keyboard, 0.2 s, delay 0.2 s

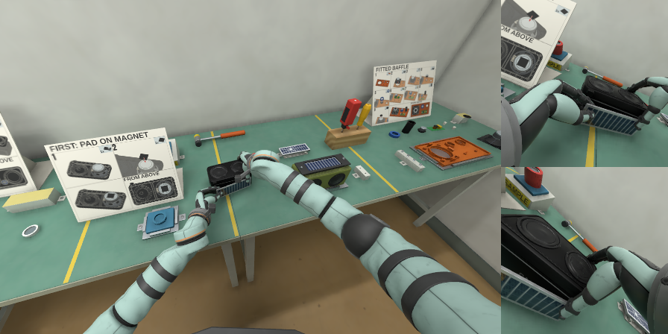R -29 509 506, -17 96 23, -30 -28 91, 81, tips 12 -13 102, 18 93 102, 4 89 106. L -113 520 403, 62 38 69, 74 1 -67, 3, tips 13 -34 104, 21 -48 106, 2 -50 106. Base. Head 2 37. Camera 567, 0 70 71, 100 0 0

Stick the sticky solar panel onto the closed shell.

R> x4 L> a3 r1 s2 z17 index -2 -1 -1
